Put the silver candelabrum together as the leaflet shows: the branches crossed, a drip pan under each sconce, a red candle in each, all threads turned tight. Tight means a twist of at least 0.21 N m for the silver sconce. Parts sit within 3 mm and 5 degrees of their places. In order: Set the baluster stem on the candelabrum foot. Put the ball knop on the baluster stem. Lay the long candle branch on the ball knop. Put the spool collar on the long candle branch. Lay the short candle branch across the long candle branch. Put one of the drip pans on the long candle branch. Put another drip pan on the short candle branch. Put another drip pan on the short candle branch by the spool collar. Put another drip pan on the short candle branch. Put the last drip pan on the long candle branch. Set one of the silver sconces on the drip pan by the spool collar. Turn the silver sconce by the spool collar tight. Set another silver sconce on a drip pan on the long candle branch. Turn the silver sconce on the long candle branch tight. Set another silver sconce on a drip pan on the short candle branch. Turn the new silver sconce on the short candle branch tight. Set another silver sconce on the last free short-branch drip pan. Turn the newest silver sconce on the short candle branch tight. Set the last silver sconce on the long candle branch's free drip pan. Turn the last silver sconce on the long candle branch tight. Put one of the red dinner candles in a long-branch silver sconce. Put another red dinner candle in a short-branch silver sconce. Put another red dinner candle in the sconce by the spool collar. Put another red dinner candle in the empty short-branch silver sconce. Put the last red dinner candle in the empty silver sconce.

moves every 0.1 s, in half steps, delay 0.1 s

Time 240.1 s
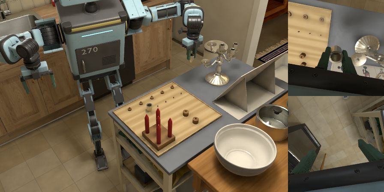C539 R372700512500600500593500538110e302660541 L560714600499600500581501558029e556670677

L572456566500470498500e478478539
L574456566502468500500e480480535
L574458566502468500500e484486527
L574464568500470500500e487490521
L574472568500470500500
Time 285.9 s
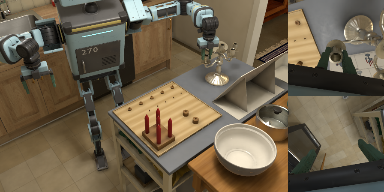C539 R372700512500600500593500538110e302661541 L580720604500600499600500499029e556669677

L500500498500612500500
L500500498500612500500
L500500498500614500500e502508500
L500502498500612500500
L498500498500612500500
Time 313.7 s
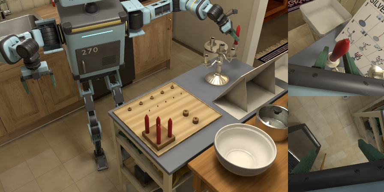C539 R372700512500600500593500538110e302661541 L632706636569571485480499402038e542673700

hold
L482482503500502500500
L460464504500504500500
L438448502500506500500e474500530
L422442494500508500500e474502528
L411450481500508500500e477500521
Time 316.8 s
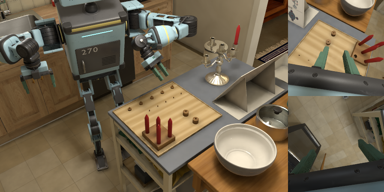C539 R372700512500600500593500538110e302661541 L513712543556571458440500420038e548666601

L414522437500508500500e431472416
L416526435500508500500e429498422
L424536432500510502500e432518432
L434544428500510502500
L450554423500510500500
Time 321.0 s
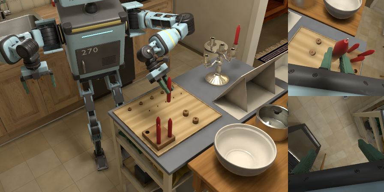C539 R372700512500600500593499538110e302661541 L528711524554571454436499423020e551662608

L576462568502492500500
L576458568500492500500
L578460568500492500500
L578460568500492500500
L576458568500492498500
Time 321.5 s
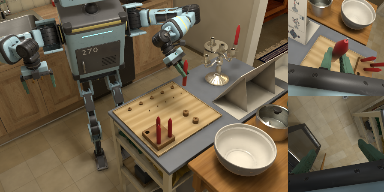C539 R372700512500600500593499538110e302661541 L549700542557571458441499419020e560662633

L576460570500494498500e509504590
L578460570500494500500
L578460570500492500500
L578460568500492500500
L576460568500492500500
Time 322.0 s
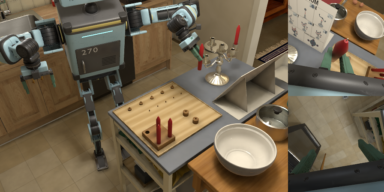C539 R372700512500600500593500538110e302661541 L570689561559571462446499416020e561666656

L578460568502492500500
L578464570502492500500
L580470572500494498500
L582480573500494498500
L582490573500492500500
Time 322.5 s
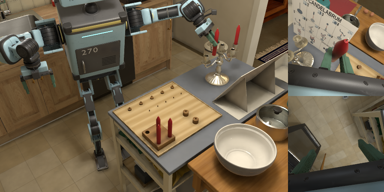C539 R372700512500600500593500538110e302661541 L591680580562571466452500413020e558671671

L578504570500492500500
L570516562500494498500
L555520549500496498500
L536520534500496500500
L517514517
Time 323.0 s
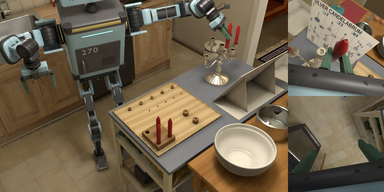C539 R372700512500600500593500538110e302661541 L609682596564571469456500410020e554676681

hold
L500500500
hold
L502500500
L512502505e498506500
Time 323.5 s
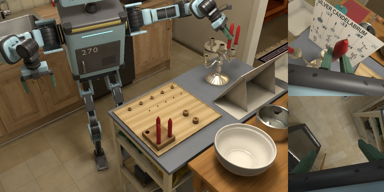C539 R372700512500600500593500538110e302661541 L611684597564571470457500410020e554676681

L523504513e496508502
L529508518e494508506
L529508520e494506508
L523512517e494506508
L515514509e494504506
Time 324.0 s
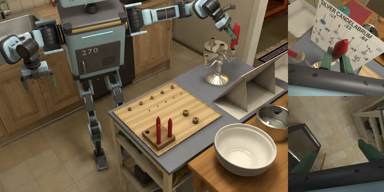C539 R372700512500600500593500538110e302661541 L618686601564571469457500410020e553678683

L506508504500500498500e496504504
hold
hold
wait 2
L500502500
L500504498
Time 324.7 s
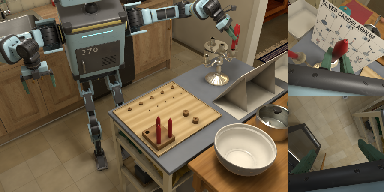C539 R372700512500600500593500538110e302661541 L618687602564570469457500410020e553679683

L500508500
L500510500
L500512500
L500512500
L500512500
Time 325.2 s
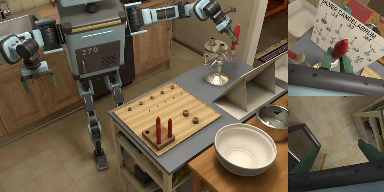C539 R372700512500600500593500538110e302661541 L618690602564570469457500410020e553679684

L500510500
L500510500
L500512500
L500512500
L500512500
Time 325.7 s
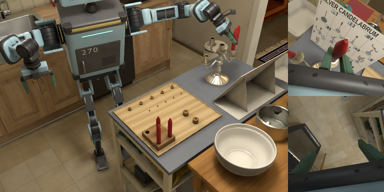C539 R372700512500600500593500538110e302661541 L619693602564570470457500410020e552680685

L500512500
L500510500
L500508500
hold
hold
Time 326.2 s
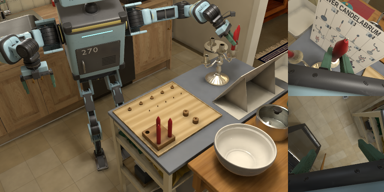C539 R372700512500600500593500538110e302661541 L619695602564570469457500410020e552680685

L500502500500500502518
hold
hold
hold
hold
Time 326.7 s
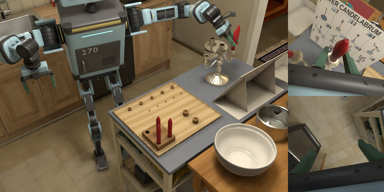C539 R372700512500600500593500538110e302661541 L619695602564571469457500410038e552680685

hold
L500500500
L488498505
L467490512
L441486513
L414486507500502500500e485518521
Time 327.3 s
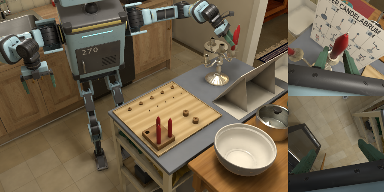C539 R372700512500600500593500538110e302661541 L614694603564571469457500410038e550681688

L399492492500504500500e489516517
L396500474e500504498
L399510458e511492485
L407518443500502502500
L414522435500504502500
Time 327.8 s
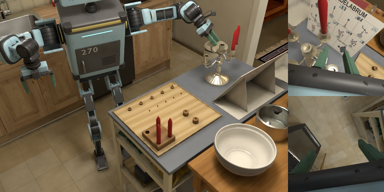C539 R372700512500600500593500538110e302661541 L588694598564570468455500411038e551681687

L420528428
L424530424500504500500
L425530422500504500500
L426530424
L426530424500504500500
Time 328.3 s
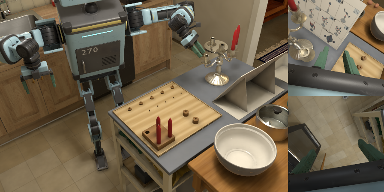C539 R372700512500600500593500538110e302661541 L566701578562570466453500412038e559671666

L425530422e516462389
L427530422e507464383
L427528422500502500500e497474378
L428532424502504502500e489484382
L428530424500504502500e479488385
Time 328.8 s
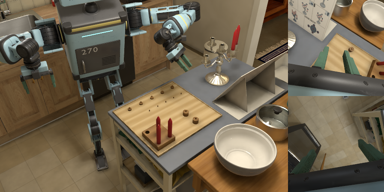C539 R372700512500600500593500538110e302661541 L546710557562571465451500413038e560664634

L428528424500504500500e469494384
L426530424500504500500e464498390
L425532422
L427528422498504500500
L428532424
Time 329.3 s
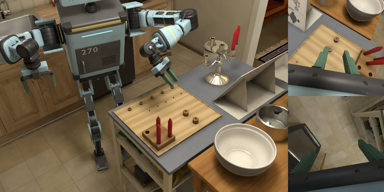C539 R372700512500600500593500538110e302660541 L527718537560571464448500414038e549664604

L428530424500504500500
L429532422
L431534422498504500500e432518426
L435538420e430520432
L447542421500504500500
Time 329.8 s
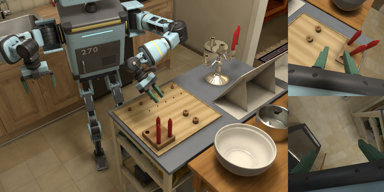C539 R372700512500600500593500538110e302661541 L507727516559571462446500416038e531670582

L461550422
L480548433498504500500
L501546454
L512530473
L509514489
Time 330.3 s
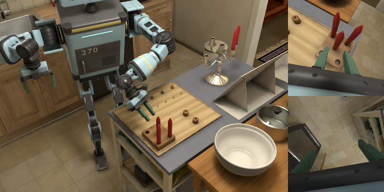C539 R372700512500600500593500538110e302661541 L501739499559571461445500417038e520678574

hold
hold
hold
L512514493
L523528485
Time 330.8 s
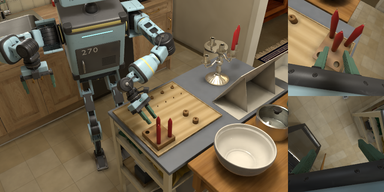C539 R372700512500600500593500538110e302661541 L502740498558571460444499417038e520678574

L531538480
L531538480
L527534482
L519524487
L510512493
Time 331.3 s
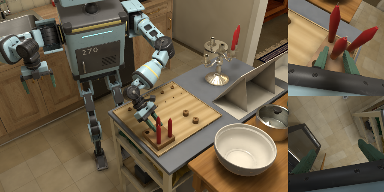C539 R372700512500600500593500538110e302661541 L510750493558571460444500417038e519685574

hold
hold
L500500500500500500462
hold
hold
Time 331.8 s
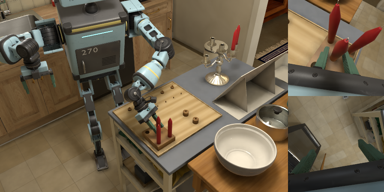C539 R372700512500600500593500538110e302661541 L510750493558571460444500417021e519685574

hold
hold
hold
L500462500
L502422502e514450505
L511404513e527438512
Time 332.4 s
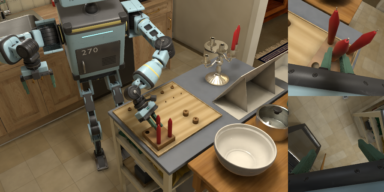C539 R372700512500600500593500538110e302661541 L510742493558571460444499417019e521680575

L522412531502498500500e539444524
L539426548e556452539
L550430561500498500500
L556442573500496500500
L558448577
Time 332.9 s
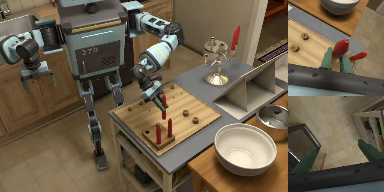C539 R372700512500600500593499538110e302661541 L520722506559571461445500416019e536667586

L560454577
L563458579500496500500
L563462581
L563462581e547478587
L563462581502498500500
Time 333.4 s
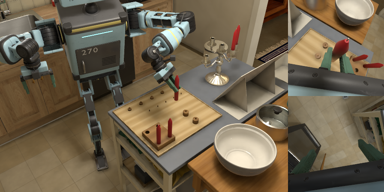C539 R372700512500600500593499538110e302661541 L537711527560571462447499415019e551661608

L561460581502496500500
L561464581
L561460579500498500500
L563460581500498500500
L563462581500496500500
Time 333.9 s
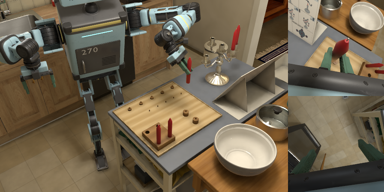C539 R372700512500600500593499538110e302661541 L552701547560571463448500414019e559661630

L561462579
L561460579
L561462581500498500500
L561462581500496500500
L561462579
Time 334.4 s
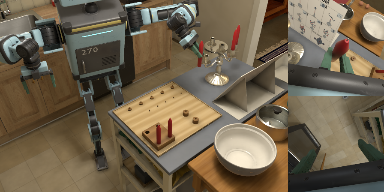C539 R372700512500600500593499538110e302661541 L570690571561571464450499413019e560668662

L563462579
L563464581500498500500
L563470581500496500500
L565478582e475538556
L563486585e473542552
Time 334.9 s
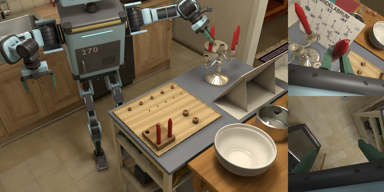C539 R372700512500600500593499538110e302661541 L587681592562571466452499412019e554677680

L565496584500496500500e473544550
L565506582e471540548
L561524579e468540544
L552530571e468538540
L539530554500498498500
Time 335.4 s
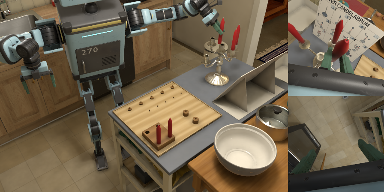C539 R372700512500600500593500538110e302660541 L603684614562571467454499411019e546688693

L528526536
L515514519502498500500
hold
hold
hold
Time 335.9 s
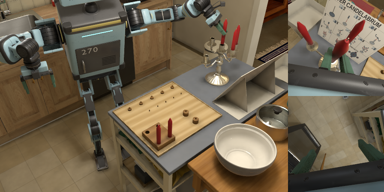C539 R372700512500600500593500538110e302661541 L607688619563571468455500411019e544690696

L500502500
L500506500498500500500
L500510502
L500512502
L500512500
L500512498
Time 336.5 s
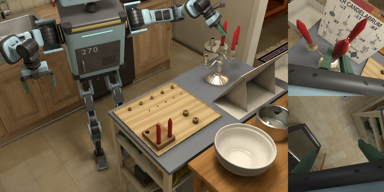C539 R372700512500600500593500538110e302660541 L607690619563571467455499411019e543691697

L500512500
L498512500
L498510500
L500510500
L500512500
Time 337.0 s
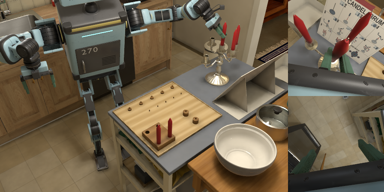C539 R372700512500600500593500538110e302660541 L607693619563570467455499411019e542691698

L500512500e496512502
L500512500
L500512500
L500510500
L500510500
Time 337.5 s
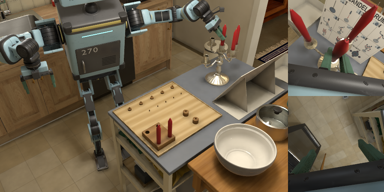C539 R372700512500600500593500538110e302661541 L607696619563570467455499411019e541693698

hold
hold
L500502500500500500518
hold
hold
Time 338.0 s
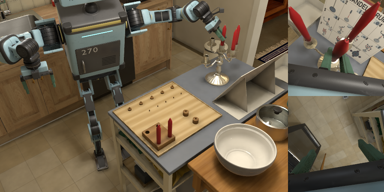C539 R372700512500600500593500538110e302661541 L607697619563570467455499411028e541693699

hold
hold
hold
L478492507500502500500
L451486513
L424484504500504500500e483516513
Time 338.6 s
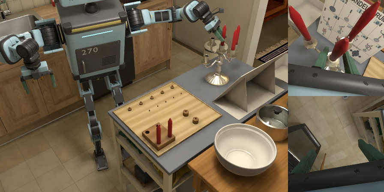C539 R372700512500600500593500538110e302661541 L606697619563570467454499411037e540693699

L409488485500506500500e490514505
L409498457500506500500e506496496
L420510432e527478478
L433518416500506502500e540466464
L445522407500506502500e549456449
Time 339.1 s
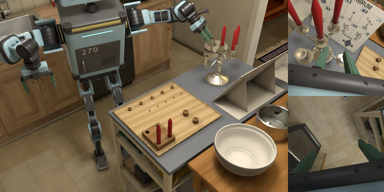C539 R372700512500600500593500538110e302661541 L582696610562570464451500413037e542692697

L454526402500506500500e553450439
L458528402500506500500e552446429
L458528402500506500500e549442419
L456528402500506500500
L452528405500506500500
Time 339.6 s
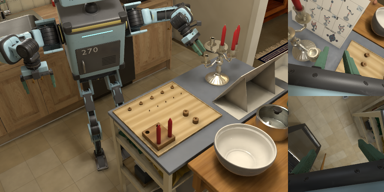C539 R372700512500600500593500538110e302661541 L570703584560570461446500416037e556677676

L449528409500506500500
L441528417500506502500e522454397
L434526426500506500500e514458401
L426524436500506500500e504462398
L420526438500506500500
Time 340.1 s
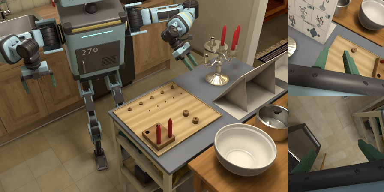C539 R372700512500600500593500538110e302661541 L556710563558570459442500418037e561667654

L424526432500506500500
L432530424500506502500
L437530415500506502500
L439528413500506500500e466494390
L441528411500506500500e460498396
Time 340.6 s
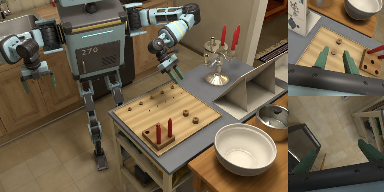C539 R372700512500600500593500538110e302661541 L535718542555571456438500422037e555661617

L445528411498506500500e454506402
L447532409498506500500e453514411
L451532409500508500500e449520417
L455534406500508500500e446524423
L461540408500506500500e446524433
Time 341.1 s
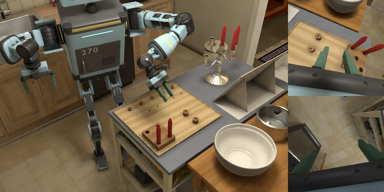C539 R372700512500600500593500538110e302661541 L520727517553571453434500425037e542665593

L473544411498506500500
L485548421498506500500
L501544442
L512532461500504500500
L513518481
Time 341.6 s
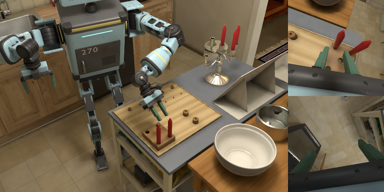C539 R372700512500600500593500538110e302661541 L515738497551571451431499428037e531673582

hold
hold
hold
L510514491
L519528481
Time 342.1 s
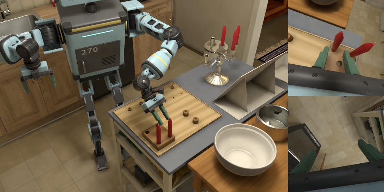C539 R372700512500600500593500538110e302661541 L517740495550571450430499429037e531675582

L525538475
L527538474
L523534479
L517524483
L510512491
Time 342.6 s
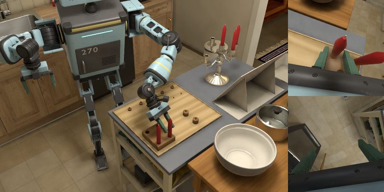C539 R372700512500600500593500538110e302661541 L522749490550571451430500428037e528680580

hold
hold
L500500500500500500463
hold
hold
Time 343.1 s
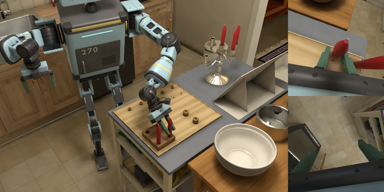C539 R372700512500600500593500538110e302661541 L524750488550571451430500428020e528681580

hold
hold
hold
L500460500
L502422502e514450507
